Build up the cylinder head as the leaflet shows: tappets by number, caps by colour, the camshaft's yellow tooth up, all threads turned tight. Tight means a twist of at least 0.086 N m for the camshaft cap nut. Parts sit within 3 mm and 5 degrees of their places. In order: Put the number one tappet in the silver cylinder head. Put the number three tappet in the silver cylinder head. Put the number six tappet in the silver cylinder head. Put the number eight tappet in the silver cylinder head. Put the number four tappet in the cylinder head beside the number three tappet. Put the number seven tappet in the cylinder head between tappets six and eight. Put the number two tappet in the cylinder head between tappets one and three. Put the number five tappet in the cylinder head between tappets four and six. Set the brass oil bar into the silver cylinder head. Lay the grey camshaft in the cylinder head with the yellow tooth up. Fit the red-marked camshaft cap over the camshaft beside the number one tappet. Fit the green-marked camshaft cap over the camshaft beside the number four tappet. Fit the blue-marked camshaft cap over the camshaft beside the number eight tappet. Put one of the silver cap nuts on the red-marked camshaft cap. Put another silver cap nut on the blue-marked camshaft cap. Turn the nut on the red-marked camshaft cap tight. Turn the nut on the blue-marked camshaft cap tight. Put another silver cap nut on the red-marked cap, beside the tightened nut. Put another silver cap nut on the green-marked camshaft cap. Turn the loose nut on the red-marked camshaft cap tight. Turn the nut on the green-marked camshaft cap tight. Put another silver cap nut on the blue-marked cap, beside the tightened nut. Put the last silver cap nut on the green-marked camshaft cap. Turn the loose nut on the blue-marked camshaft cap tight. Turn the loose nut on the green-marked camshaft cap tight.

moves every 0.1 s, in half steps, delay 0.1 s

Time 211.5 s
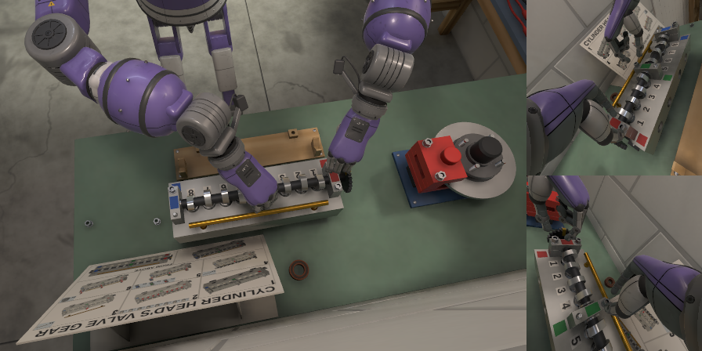C569 R501674303500600500578500438009t515530625i515564625m506543574r490540566e415627352 L542675324500600499541501591015t515474624i515432626m507456574r490460566e568624419

R500502500500464500500
R500500500500478500500
R500500500500492500500
hold
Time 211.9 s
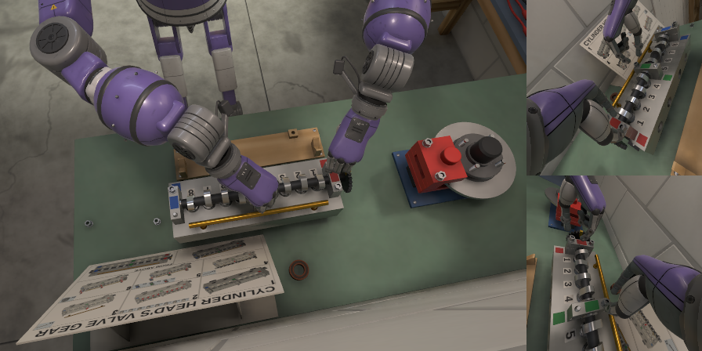C569 R501674303500600500589500454009t515530625i515564625m506543574r490540566e416629353 L542675324500600499541501591015t515474624i515432626m507456574r490460566e568624419

hold
L500500500500484500500
L502500502500470500500
L502500502500462500500
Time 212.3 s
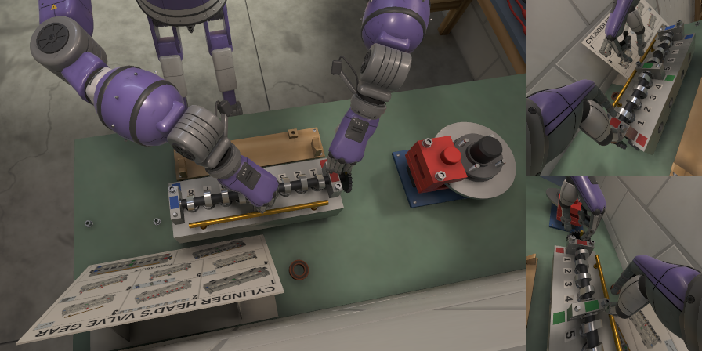C569 R501674303500600500589500455009t515530625i515564625m506543574r490540566e417629353 L542675324500600499535501594015t515474624i515432626m507456574r490460566e568624419

L503500504502460500500
L500500502502460500500
L500502502502464500500
L500518502502476500500e500496498
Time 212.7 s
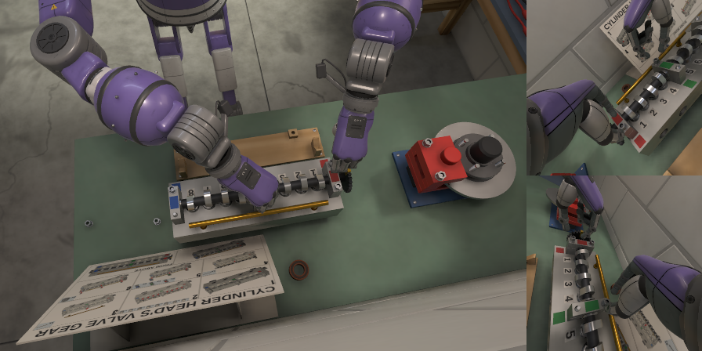C569 R501674303500600500589500455009t515530625i515564625m506543574r490540566e417629353 L542675325500600500508500600015t515474624i515432626m507456574r490460566e568623420

Re500492500 L500530500
L500526500
R500498500
hold
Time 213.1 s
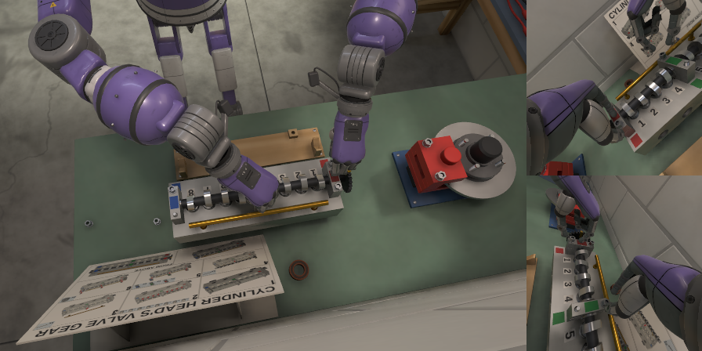C569 R501673303500600500589500455009t515530625i515564625m506543574r490540566e417628353 L543679325500600500500500600015t515474624i515432626m507456574r490460566e568623419

hold
Lt500496500i500505500
hold
Lt500496500i500506500
Lt500496500i500506500
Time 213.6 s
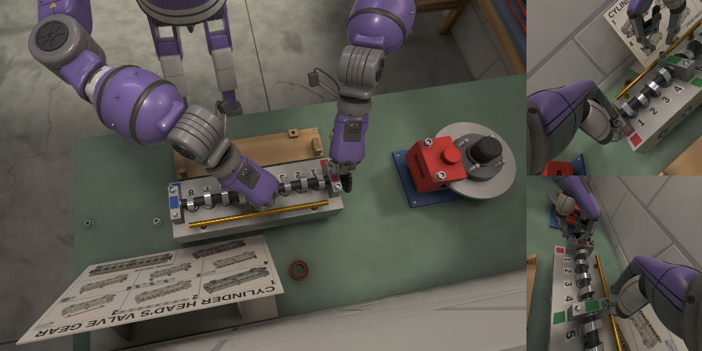C569 R501674303500600500589500455009t515530625i515564625m506543574r490540566e416628353 L542680325500600500501500600011t515471624i515435626m507456574r490460566e568623419

Li500506500
Lt500497500i501506500
Lt500496500i501506500
Li500501499
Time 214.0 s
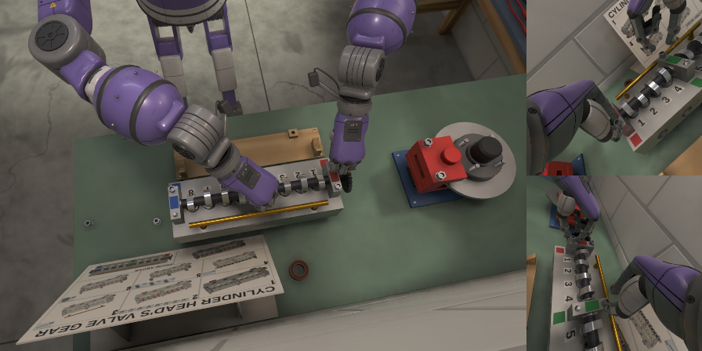C569 R501674303500600500589500455009t515530625i515564625m506543574r490540566e416628353 L543680325500600500501500600004t515468624i516441626m507456574r490460566e568623420

Lt501485495i503517493m500500499r500500499
Lt504470486i507532483m500500497r500500497
Lt506459476i510542472
Lm500500497r500500497
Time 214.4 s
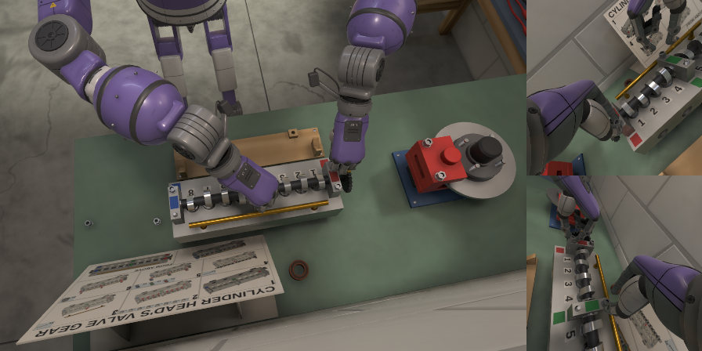C569 R501674303500600500589500455009t515530625i515564625m506543574r490540566e416628353 L543680325500600500500500600001t515465624i516443625m507456573r490460565e568623420

L500500500498506500500i509542472m500500497r500500497
L500500498498516500500i510542472m500500497
L500498498500522500500m500500497r500500497
L500500498502524500500
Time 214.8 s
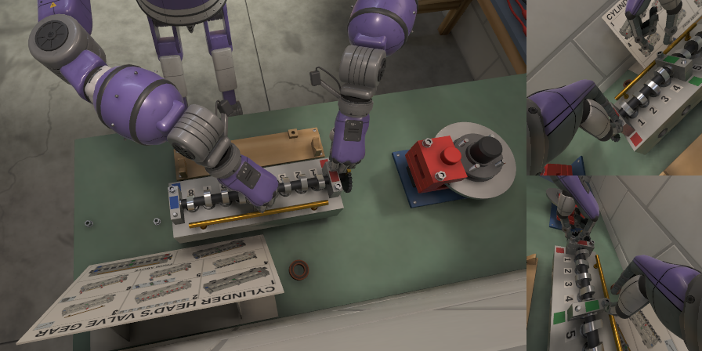C569 R501674303500600500589500455009t515530625i515564625m506543574r490540566e416628353 L543680325500600499505501600000t516464624i516443625m507456569r490460561e568623420

L500500498500526500500m500500497r500499497
L498498498500526500500
L498500498500526500500t502461477m500500497r500499498
L498500498500526502500
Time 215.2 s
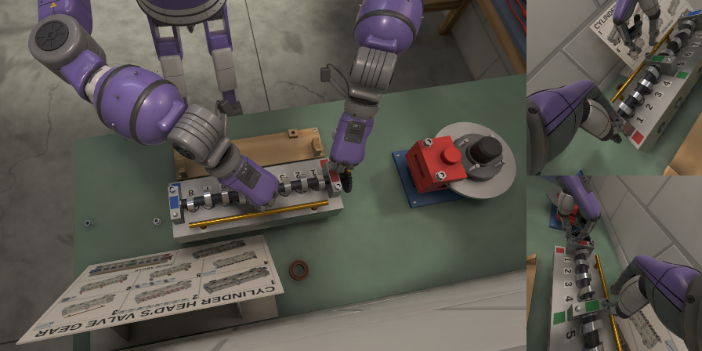C569 R501674303500600500589500455009t515530625i515564625m506543574r490540566e416628353 L543680325500600500523500597000t519464623i516443625m507456565r490459558e568624420

L498500498500520502500
L496500499500514500500t500461478m500499499r500499499
hold
hold
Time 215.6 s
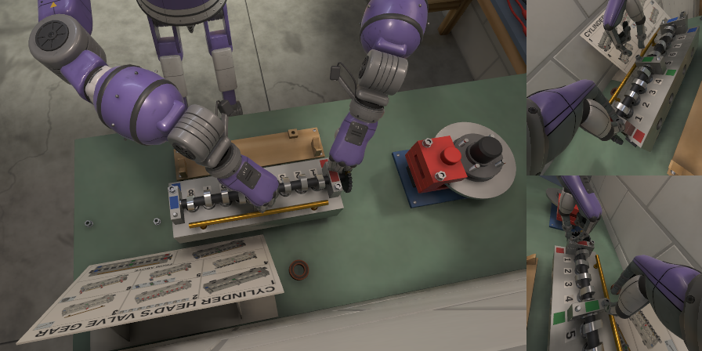C569 R501674303500600500589500455009t515530625i515564625m506543574r490540566e416628353 L543680325500600499536501593000t521464623i516443625m507455564r490458556e568625419

Lt498461478r500499500
hold
hold
Lt497461478i509543471
hold
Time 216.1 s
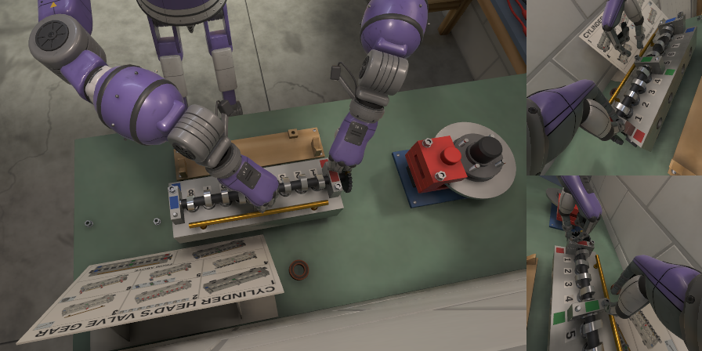C569 R501674303500600500589500455009t515530625i515564625m506543574r490540566e416628353 L543680325500600499537501593000t520464624i516443625m507455563r490457556e568625419

hold
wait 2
L500500500500500500500
Lt496461478
hold
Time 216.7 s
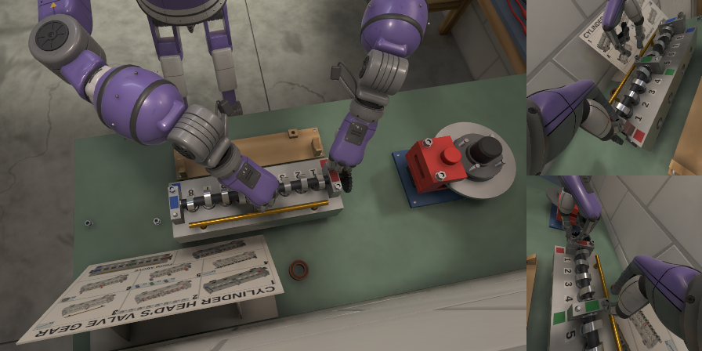C569 R501674303500600500589500455009t515530625i515564625m506543574r490540566e416628353 L543680325500600499536501593000t520464623i516443625m507455563r490457556e568625419

hold
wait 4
L498500498t497472487i506533482
L496500499502498500500t498491497i502511496
L496500501502496500500t500501500i500499500
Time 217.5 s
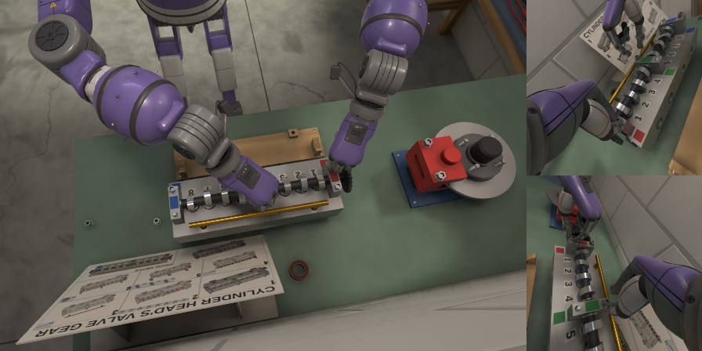C569 R501674303500600500589500455009t515530625i515564625m506543574r490540566e416628353 L543680325500600499536501593000t519464624i516443625m507455563r490457556e568625419

Li500498500
L498498500500496502500t500501500i500498500
L500496500t500501500i499498500
L500492500500496500500t499504500i499496500m500500502r500501502
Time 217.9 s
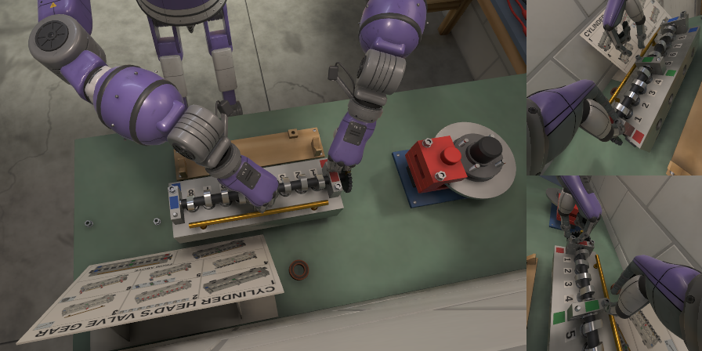C569 R501674303500600500589500455009t515530625i515564625m506543574r490540566e416628353 L542680325500600500534500594005t519467624i516440626m507455563r490457556e568624419

L500492500t497504500m500502504r500501505
L500494500t497502500m500502507r500501505
Lt497500500m499500505r500501505
Lm499499504r500501505
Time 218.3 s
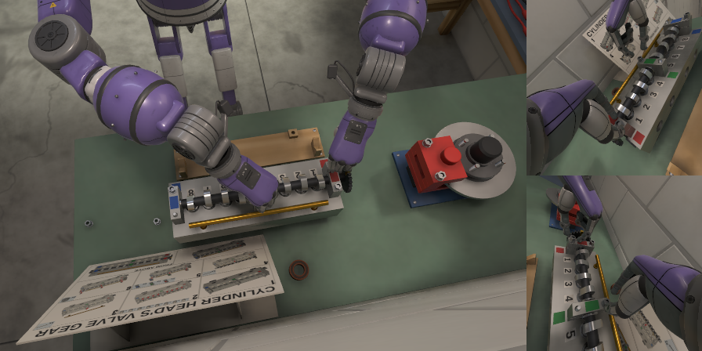C569 R501674303500600500589500455009t515530625i515564625m506543574r490540566e416628353 L542678325500600500532500595009t517470624i515436626m507456567r490458560e568624419

Lm500499503r500501504
R496498501t500497500i500503500 L498498498m500500502r500501503
R477492499500504500500t500496500i500504500 L485484497500498500500m500500502
R452486496500508500500 L465470491500496500500t500503500i500498499
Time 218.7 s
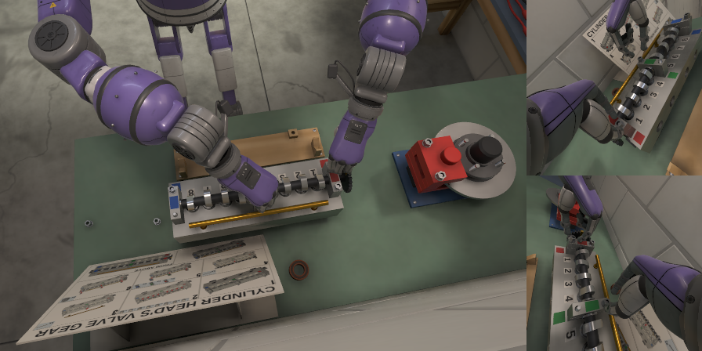C569 R501674303500600500589500455010t515529625i515564625m506543574r490540566e416628353 L542678325500600500532500595010t515470624i515436626m506456572r490459565e568624419

R425488493500512500500 L431470484500492500500t500504500i500496499m500500502
R411494494500514500500 L405482475500490500500
R403502494500516500500 L390490472500488500500m500501501e472486443
R405506493502516500500e411498504 L390492472500486500500
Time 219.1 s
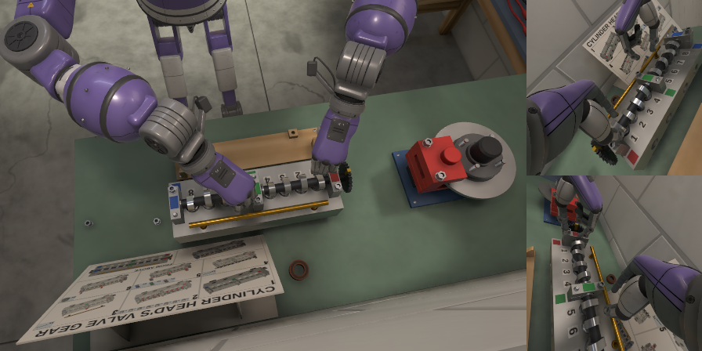C569 R488671302500600500585500448015t515526625i515567625m506543574r490540566e402628351 L530673322500600500527500596014t515473624i515433625m506456574r490460566e566622414

R405510495502516502500 L390490472500486500500
R405508493500516502500 L392490471500488500500
R403514494500516500500 L390492472500488500500
R405514493502514500500 L390494472500486500500
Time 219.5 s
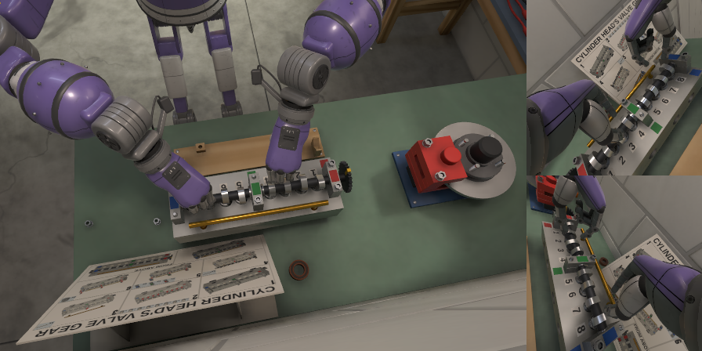C569 R468673301500600500579500438015t515526625i515567625m506543574r490540566e384628353 L507671316500600500518500598015t515474624i515432625m506456574r490460566e557620400

R407516493502514500500 L392494473500486500500e431490433
R407516493500516502500 L392494473498488500500e423488434
R405520495500516502500 L390496472498488500500e416492438
R407522495500514500500 L390500472500486500500e408498441
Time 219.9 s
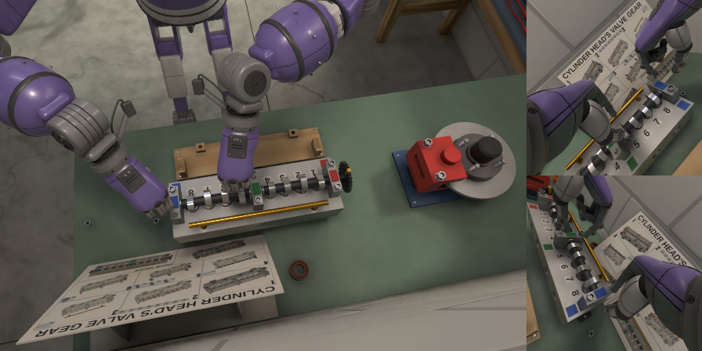C569 R448676300500600500571500430015t515526625i515567625m506543574r490540566e369630358 L485670310500600500509500600015t515474624i515432625m506456574r490460566e543618386

R407524493500514500500 L392502471500486500500e403500447
R407526495500516500500 L392506473500488500500e398502454
R409526494500516500500 L394512473498488500500e394508461
R409530494500516500500 L397524475498488500500e389514468
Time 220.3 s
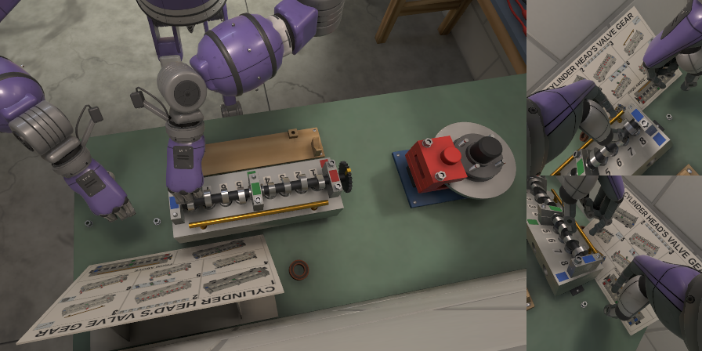C569 R429681299500600500563500423015t515526625i515567625m506543574r490540566e356631365 L462670305500600501500499600015t515474624i515432625m506456574r490460566e523618375

R411538494502514500500 L407548476500486500500e395532479
R413542494500516500500 L420568480498486500500e403556487
R417550495500516502500 L446590487498488500500e423572496
R427554495500516502500 L472600492498488500500e448580507
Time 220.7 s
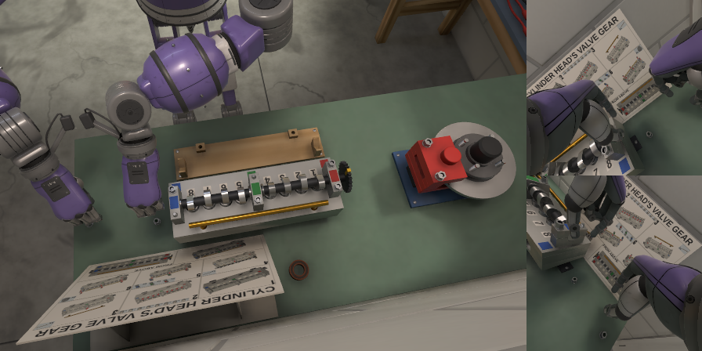C569 R410688298500600500554500416015t515526625i515567625m506543574r490540566e347633373 L443679300500600501490499599015t515474624i515432625m506456574r490460566e501624370

R442564496500514500500 L489608496498488500500
R463564498500512500500 L498596498500490500500
R479542498 L500558500500494500500
hold
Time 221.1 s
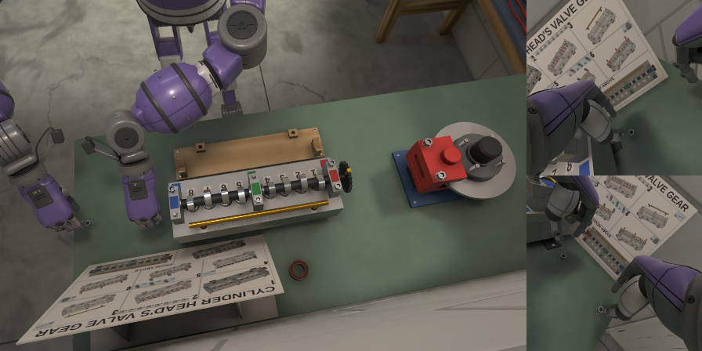C569 R398701297500600500546500411015t515526625i515567625m506543574r490540566e344636377 L439700299500600501482499598015t515474624i515432625m506456574r490460566e492639372

L500502500
hold
hold
R500522500500486500500 L500528500500494500500
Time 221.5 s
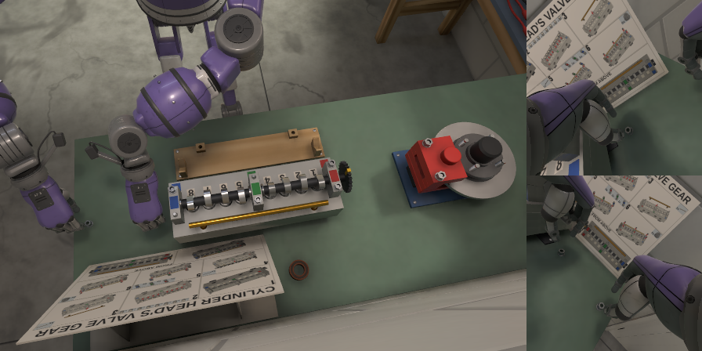C569 R397702297500600500545500411015t515526625i515567625m506543574r490540566e344637377 L439702299500600500481499598015t515474624i515432625m506457574r490460566e491640372

R498542502500470500500 L500552502498488500500e476538511
R496550503500460500500 L498560502500486500500e469544517
R498538500500458498500 L500544500500488498500e470528512
R500532500500458500500 L500530500e477514509
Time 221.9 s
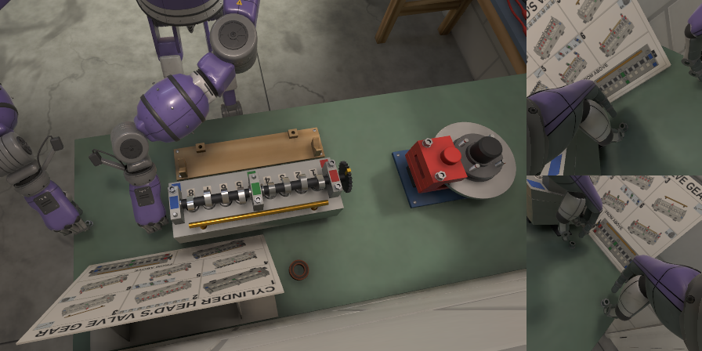C569 R397709297500600500560501420015t515526625i515567625m506543574r490540566e346639376 L439711299500600500475500597015t515474624i515432625m506457574r490460566e487646374

R500526500500462500500 L500518500
R502516500498476500500 L500508500
R500510500
hold
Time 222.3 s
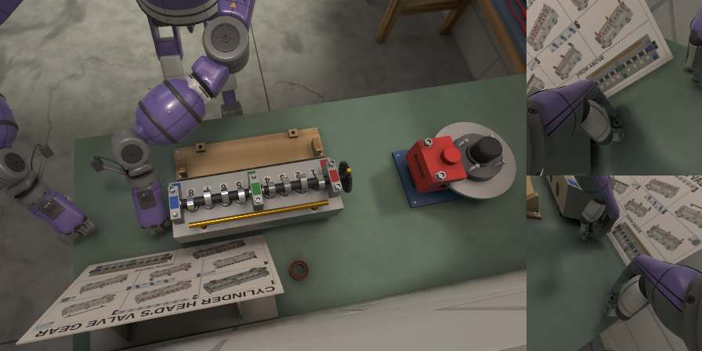C569 R397714297500600500577500437015t515526625i515567625m506543574r490540566e349643374 L439715299500600500472500596015t515474624i515432625m506457574r490460566e483648375

R498502500
Rt500505500i499498500 Lt500498500i500501500
Rt500507500i500496500 Lt500495500i500503500
Rt500507500i500496500
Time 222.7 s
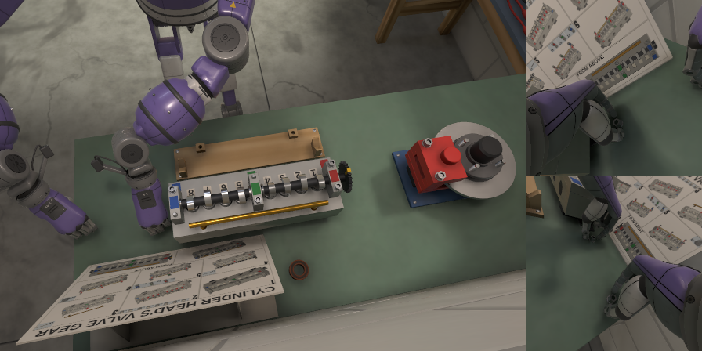C569 R397715297500600500578500437014t515526625i515567625m506543574r490540566e349644374 L439715299500600500472500596014t515474624i515432625m506457574r490460566e483648376

Rt500506500i500495500 Lt500496500i500503500
Rt500505500i500495500 Lt500497500i500503500
Rt500505500i500495500 Lt500497500i500503500
Rt500505500i501495500 Lt500497500i500503500
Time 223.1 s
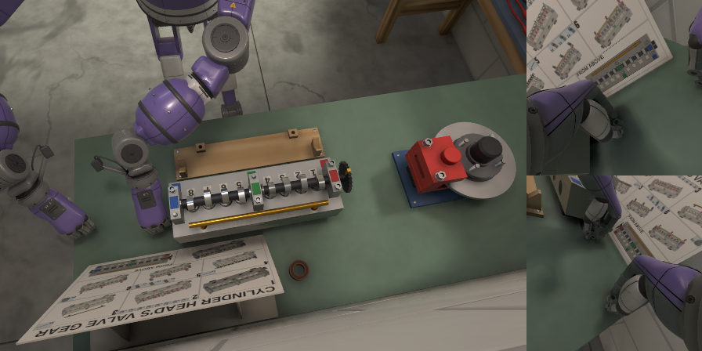C569 R397715297500600500578500437003t515535625i515562626m506543574r490540566e349644374 L439715299500600500472500596007t515468624i515436625m506457574r490460566e483648376

Rt500504499i500496499 Lt499497500i500503500
Rt501508497i501492497m500500498r500500498 Lt499497500i500503500
Rt501512495i502488495m500500497r500500497 Lt500496500i501504500
Ri502489496m500500497r500500497 Lt500499500i500501500
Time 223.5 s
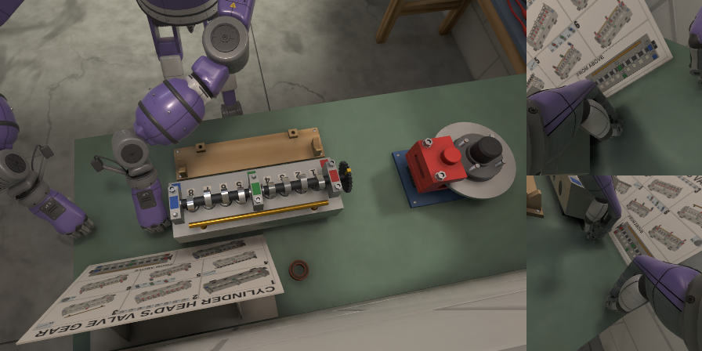C569 R397715297500600500578500437001t515536625i515560626m506543574r490540566e349644374 L439715299500600500472500596003t515465624i515439625m506457574r490460566e483648376

Rt501513496i502489497m500500497r500500497 Lt501495498i501505498m500500499r500500499
Rm500500497r500500497 Lt501491497i501509497m500500497r500500497
Rm500500497r500500497 Lt501490496i501510496
Lt501490497i501510497m500500497r500500497
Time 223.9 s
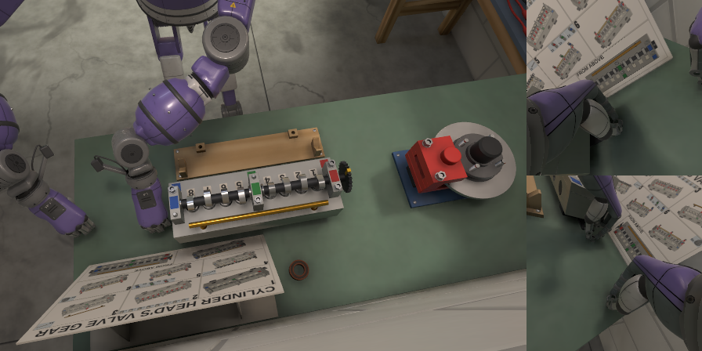C569 R397715297500600500578500437000t515537624i516560626m506544570r490540562e349644374 L439715299500600500472500596001t515464624i516440625m506456573r490460565e483648375

Ri502488495m500500497r500501497 Lm500500497r500500497
Lm500500497r500500497
Rt502512496m500500497r500501497 Lm500500497r500500497
hold
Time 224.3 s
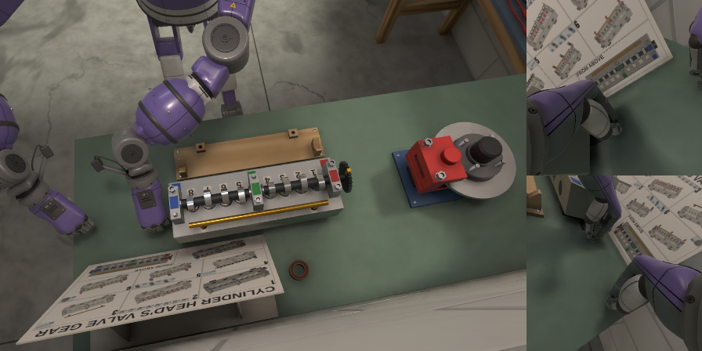C569 R397715297500600500578500437000t515537624i516560625m506544567r490541558e349644374 L439715299500600500472500596000t515464624i516441625m507456569r490460561e483648376

Ri501488497m500500497r500501499 L500494500m500500497r500499497
L500468500500502500500
L502436500500506500500m500500497
Ri502488496m500501499r500501499 L502412500500510502500m500500497r500499499
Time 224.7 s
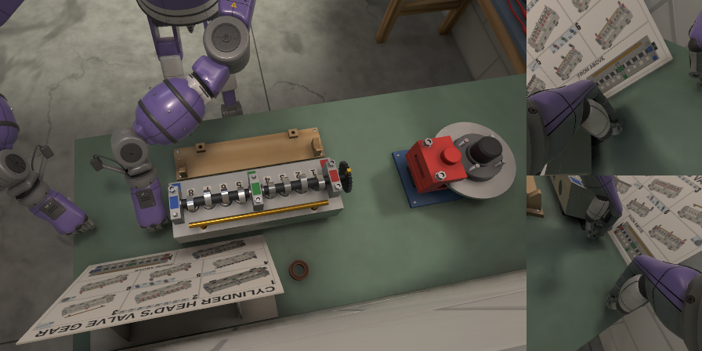C569 R397715297500600500578500437000t515537624i516560626m506544564r490542556e349644374 L439713299501600500472500596000t515464624i516440625m507456566r490459557e485647375

R502496500 L502400500500514502500
R508476500500502500500 L502394502500516500500e542444485
R520452500500508500500 L507392503500518500500m500499499r500499499
R545438499500514500500e496464491 L515392505500518500500
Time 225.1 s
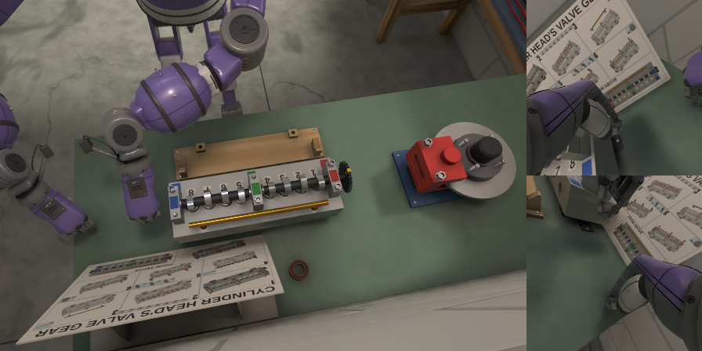C569 R397713297500600500578500437000t515537624i516560626m506545563r490543555e349643374 L439693299500600500481500598000t515464624i516440625m507456563r490458557e493638372

R567438498500518500500 L526398507502516500500
R581440495500520500500 L548412513502516500500
R585444497502522500500 L570430520502516500500
R589446498502524500500 L589458526500518500500e606480521
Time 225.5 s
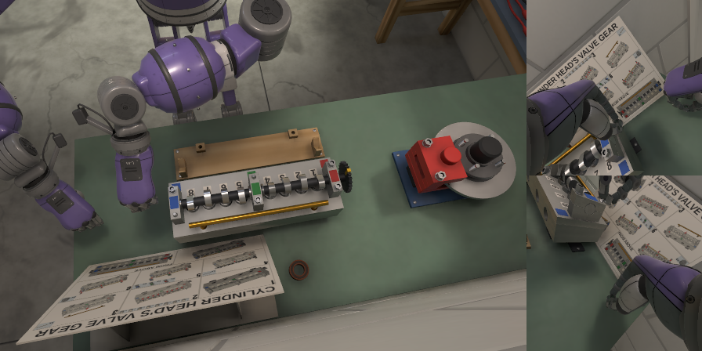C569 R409701296500600500570500428000t515537624i516560626m506545563r490543555e350636372 L444672301500600500493500600001t515464624i516440625m507455563r490457556e504628371

R589446498500524500500 L600480528500518500500
R587448496500522500500 L602502530502516500500
R587450496500522500500 L602510530502516502500
R589450496500522500500 L602516530502516502500
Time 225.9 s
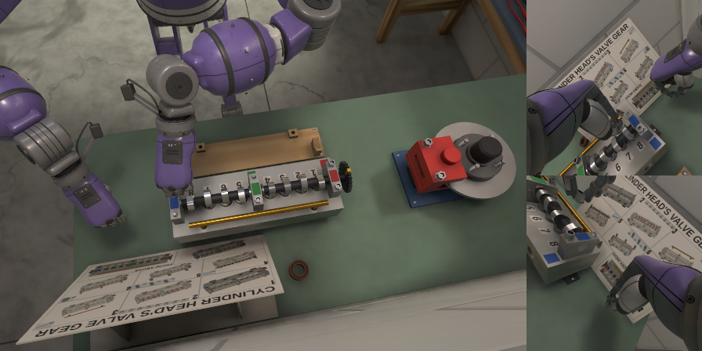C569 R427690296500600500557501418000t515537624i516560626m506545563r490543555e358633365 L464667306500600499506501600001t515464624i516440625m507455563r490457556e526627376

R589452498500522500500e564478462 L602518530500516500500e589508557
R589452498500522500500 L601522532500516500500e582506563
R585456497500522500500 L600522530500516500500e575508564
R573472497500518498500 L585530523502514500500
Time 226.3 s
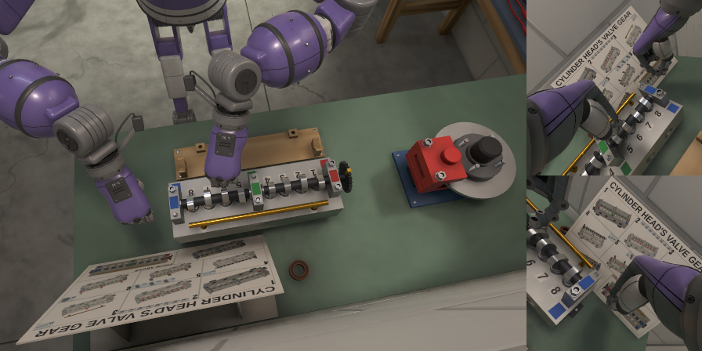C569 R446680295500600500544501410000t515537624i516560626m506545563r490543555e371629357 L485670313500600499517501599001t515464624i516440625m507455563r490457556e545629388

R557494498500514500500 L565538519502512500500
R528500498498508500500 L533524510
L511510504
hold
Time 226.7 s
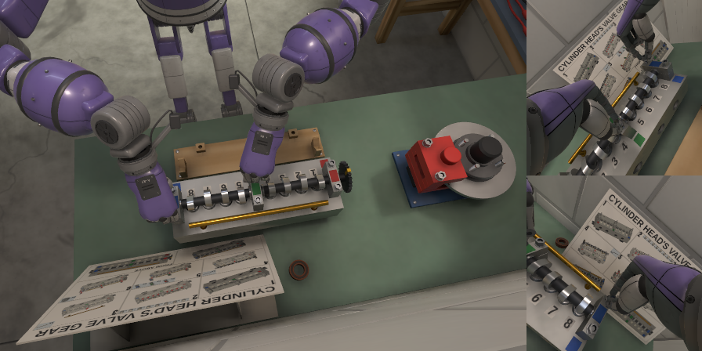C569 R458676295500600500534500406000t515537624i516560626m506545563r490543555e382628353 L499676316500600500525500597001t515464624i516440625m507455563r490457556e554632398

R500500500
R502502500
R500504500 L502502500
R498506500 L500504500
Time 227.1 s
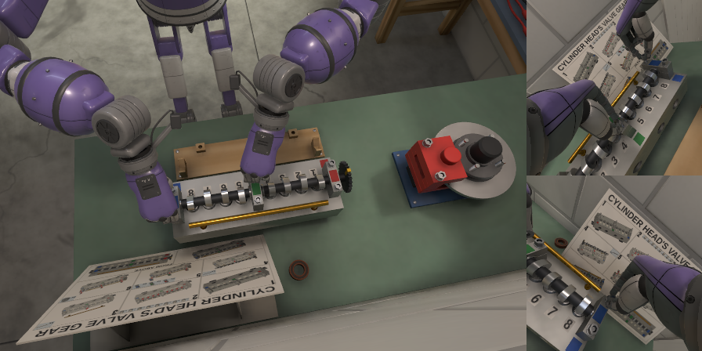C569 R458677295500600500534500406000t515537624i516560626m506545563r490543555e382628353 L499677317500600500525500597001t515464624i516440625m507455563r490457556e554632398

R496508501t503511496 L500508500
R498510500 L498512500
R500510500 L500510500
hold
